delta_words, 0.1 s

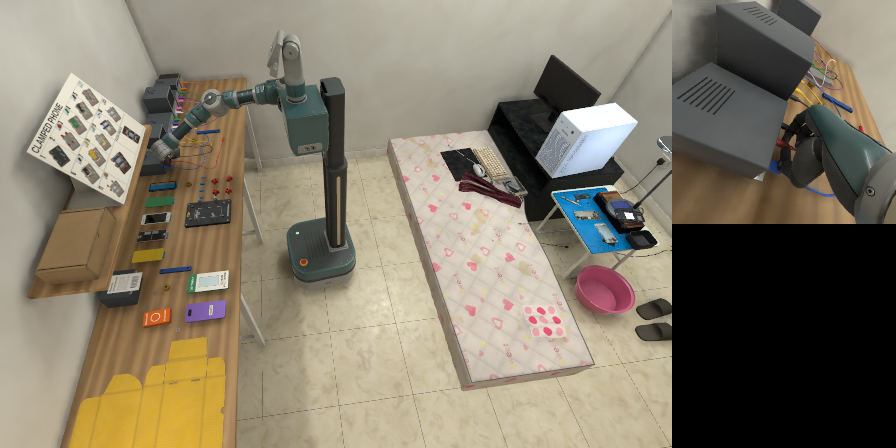R -851 1279 1356, -19 98 4, -7 -6 100, 0, tips 14 38 106, 19 55 108, 7 45 63, -10 43 55, -22 42 51. Base. Camera 1305, -1 80 60, 100 1 0

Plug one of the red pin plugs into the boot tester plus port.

R left 5 up 1 tipaway 0 open 1t508526480i506474478m500500499r500500500l500500500 B500500500
